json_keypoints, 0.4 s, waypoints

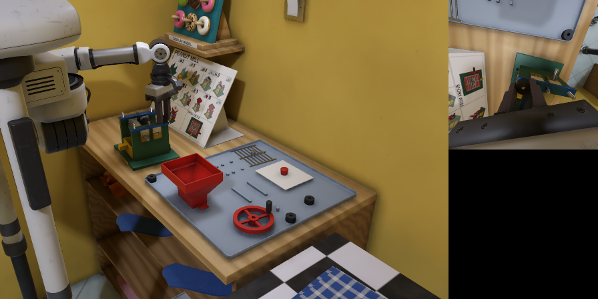R 657 202 148, 0 1 -100, -97 -26 0, 27. Base. Camera -77 -887 693, 61 65 -46, 73 -68 1
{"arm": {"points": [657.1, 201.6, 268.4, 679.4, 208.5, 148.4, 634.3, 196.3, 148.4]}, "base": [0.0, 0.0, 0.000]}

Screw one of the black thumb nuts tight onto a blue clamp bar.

{"arm": {"points": [657.2, 201.9, 270.4, 671.9, 190.5, 150.3, 641.5, 213.6, 150.4]}, "base": [0.1, 0.0, 0.000]}
